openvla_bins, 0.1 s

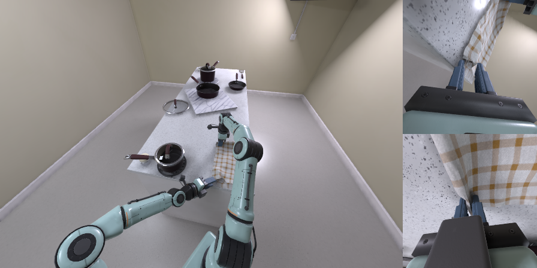R 130 66 937, -5 70 72, -10 71 -70, 15. L 53 258 721, 72 -4 69, 38 -81 -45, 25. Camera 1622, 0 -72 -69

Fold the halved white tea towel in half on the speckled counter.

128 128 128 128 128 128 80 128 128 128 128 128 128 68
